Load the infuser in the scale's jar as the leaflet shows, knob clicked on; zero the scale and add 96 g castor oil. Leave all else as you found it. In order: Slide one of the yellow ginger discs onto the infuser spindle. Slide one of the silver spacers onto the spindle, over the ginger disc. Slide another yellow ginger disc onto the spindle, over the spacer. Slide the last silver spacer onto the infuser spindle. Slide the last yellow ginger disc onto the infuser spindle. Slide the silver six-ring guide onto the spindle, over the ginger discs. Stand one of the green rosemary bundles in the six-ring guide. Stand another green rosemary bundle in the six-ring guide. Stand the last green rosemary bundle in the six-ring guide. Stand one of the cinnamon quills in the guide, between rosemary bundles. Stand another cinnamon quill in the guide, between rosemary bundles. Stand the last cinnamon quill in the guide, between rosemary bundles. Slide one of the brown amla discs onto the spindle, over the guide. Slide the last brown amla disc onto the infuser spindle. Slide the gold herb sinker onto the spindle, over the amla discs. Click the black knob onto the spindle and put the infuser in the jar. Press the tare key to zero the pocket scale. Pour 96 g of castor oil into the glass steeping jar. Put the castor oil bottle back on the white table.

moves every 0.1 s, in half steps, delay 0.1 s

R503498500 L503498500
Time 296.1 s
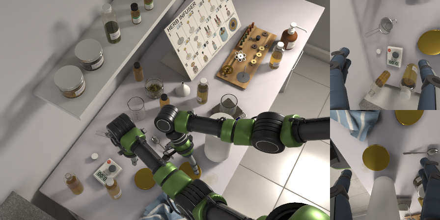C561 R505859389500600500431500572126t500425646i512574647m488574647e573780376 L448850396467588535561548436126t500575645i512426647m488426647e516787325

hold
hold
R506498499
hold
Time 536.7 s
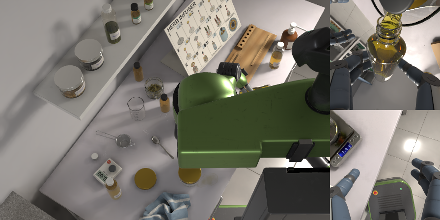C561 R588889432500590545600504492100t500441646i512558647m488558647e639809332 L578871468559579485477534591041t500528644i512470646m488470646e526808378

hold
L498496499502500497500
L498494499503500492500
hold
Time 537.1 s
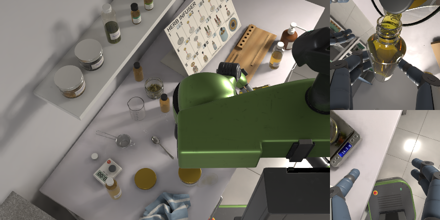C561 R588889432500590545600504492100t500441646i512558647m488558647e639809332 L578870468559579485478534591041t500528644i512470646m488470646e526808378

hold
hold
hold
hold
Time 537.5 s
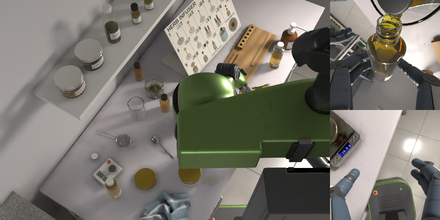C561 R588889432500590545600504492100t500441646i512558647m488558647e639809332 L578870468561578486479534592041t500528644i512470646m488470646e525809377

hold
L501498496
hold
hold
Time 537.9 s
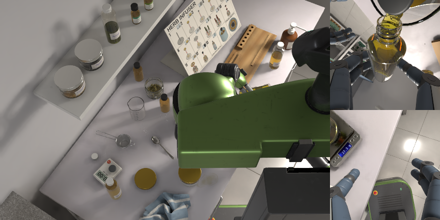C561 R588889432500590545600504492100t500441646i512558647m488558647e639809332 L578870468561578486479534592041t500528644i512470646m488470646e525809377

hold
hold
hold
hold
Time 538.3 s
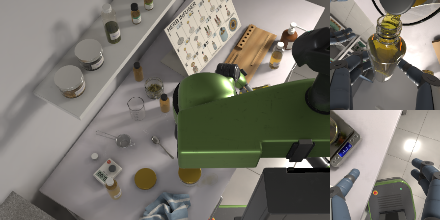C561 R588889432500590545600504492100t500441646i512558647m488558647e639809332 L578870468561578486479534592041t500528644i512470646m488470646e525809377

hold
L498496499501500496500
L498494499502500494500
L498494499502500494500
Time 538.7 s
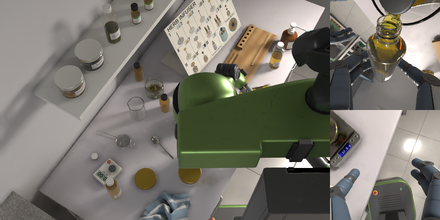C561 R588889432500590545600504492100t500441646i512558647m488558647e639809332 L578870468562577486479534592041t500528644i512470646m488470646e525809377

L500494497501500496500
hold
hold
hold
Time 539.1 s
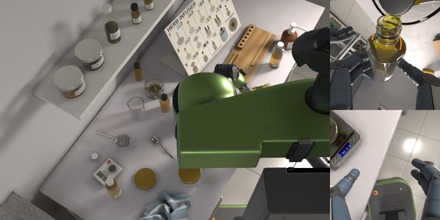C561 R588889432500590545600504492100t500441646i512558647m488558647e639809332 L578869468564576486480534592041t500528644i512470646m488470646e525809377

hold
hold
hold
hold
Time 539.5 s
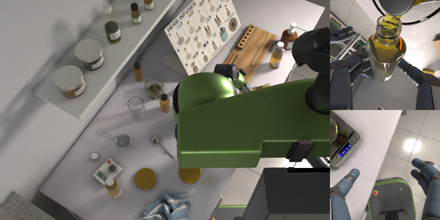C561 R588889432500590545600504492100t500441646i512558647m488558647e639809332 L578869468564576486480534592041t500528644i512470646m488470646e524809377

hold
hold
hold
hold
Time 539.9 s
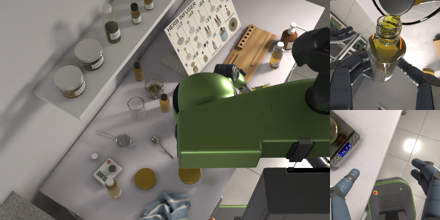C561 R588889432500590545600504492100t500441646i512558647m488558647e639809332 L578869468564576486480534592041t500528644i512470646m488470646e524809377

hold
hold
hold
hold
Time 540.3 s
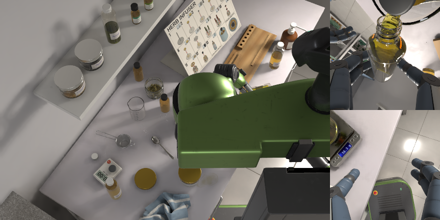C561 R588889432500590545600504492100t500441646i512558647m488558647e639809332 L578869468564576486480534592041t500528644i512470646m488470646e524809377

hold
hold
hold
hold
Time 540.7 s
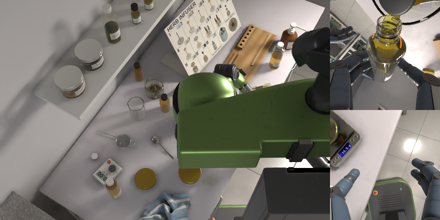C561 R588889432500590545600504492100t500441646i512558647m488558647e639809332 L578869468564576486480534592041t500528644i512470646m488470646e524809377

hold
hold
hold
hold
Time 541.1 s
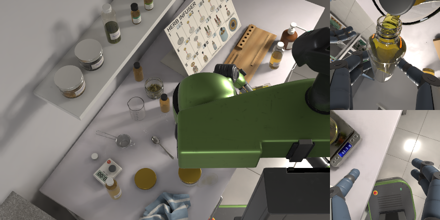C561 R588889432500590545600504492100t500441646i512558647m488558647e639809332 L578869468564576486480534592041t500528644i512470646m488470646e524809377

hold
hold
hold
hold
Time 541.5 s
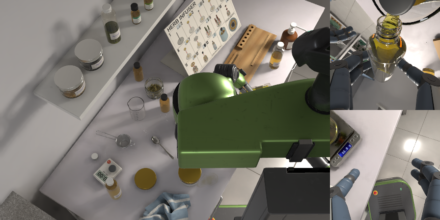C561 R588889432500590545600504492100t500441646i512558647m488558647e639809332 L578869468564576486480534592041t500528644i512470646m488470646e524809377

L498498499501500498500
L498496499501500496500
hold
hold
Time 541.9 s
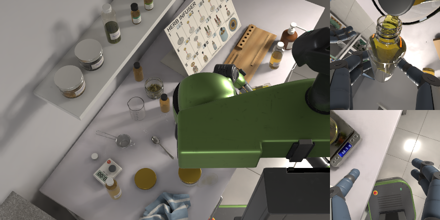C561 R588889432500590545600504492100t500441646i512558647m488558647e639809332 L578869468565575486480534592041t500528644i512470646m488470646e524809376

hold
hold
hold
hold
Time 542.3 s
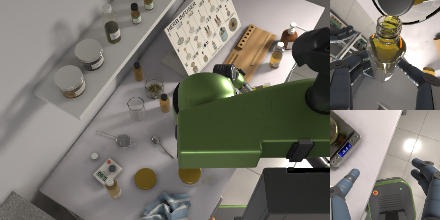C561 R588889432500590545600504492100t500441646i512558647m488558647e639809332 L578869468565575486480534592041t500528644i512470646m488470646e524809376

hold
hold
hold
hold
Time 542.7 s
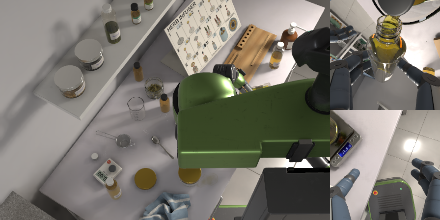C561 R588889432500590545600504492100t500441646i512558647m488558647e639809332 L578869468565575486480534592041t500528644i512470646m488470646e524809376

hold
hold
hold
hold
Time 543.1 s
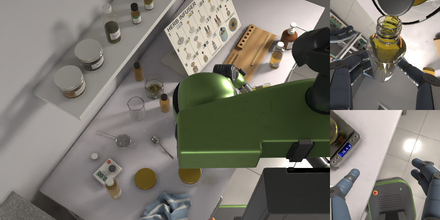C561 R588889432500590545600504492100t500441646i512558647m488558647e639809332 L578869468565575486480534592041t500528644i512470646m488470646e524809376

hold
hold
hold
hold
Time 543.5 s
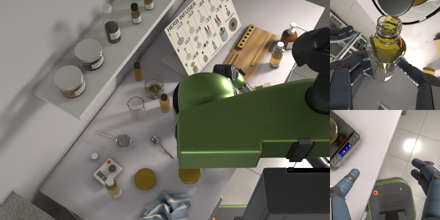C561 R588889432500590545600504492100t500441646i512558647m488558647e639809332 L578869468565575486480534592041t500528644i512470646m488470646e524809376

hold
hold
hold
hold
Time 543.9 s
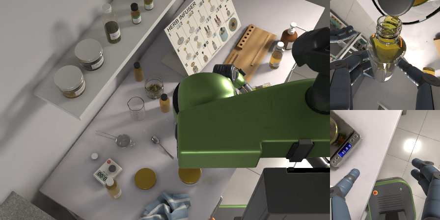C561 R588889432500590545600504492100t500441646i512558647m488558647e639809332 L578869468565575486480534592041t500528644i512470646m488470646e524809376

hold
hold
hold
hold
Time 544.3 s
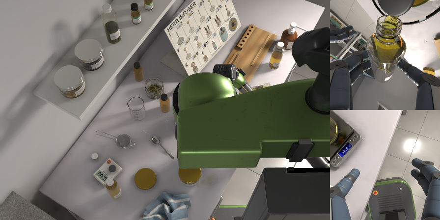C561 R588889432500590545600504492100t500441646i512558647m488558647e639809332 L578869468565575486480534592041t500528644i512470646m488470646e524809376

hold
hold
hold
hold
